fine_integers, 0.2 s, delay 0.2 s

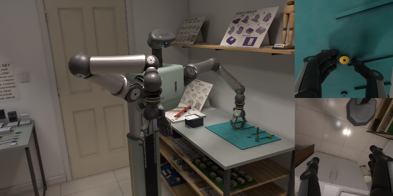R 379 -346 374, 0 -1 -100, 0 100 -1, 126, tips 0 -75 145, 23 74 147, 0 74 147, -23 74 147. L 204 727 30, 0 0 -100, 64 77 0, 36, tips 0 27 145, 23 -27 146, 0 -26 147, -23 -26 146. Base. Camera 1058 -966 800, -73 63 -27, 67 74 -5
37888,-34587,37410,12,-31407,102,12610,0,-7531,14509,2303,7364,14674,0,7364,14674,-2303,7364,14674,20396,72675,3002,10707,29515,-23,3567,0,2738,14501,2303,-2658,14618,0,-2599,14667,-2303,-2591,14638,0,0,0

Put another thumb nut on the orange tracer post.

37867,-34604,37409,11,-31418,101,12610,0,-7528,14510,2303,7360,14675,0,7360,14675,-2303,7360,14675,20398,72714,2680,10703,29512,7,3128,0,2388,14501,2303,-2408,14618,0,-2249,14667,-2303,-2291,14638,9,-1,-2
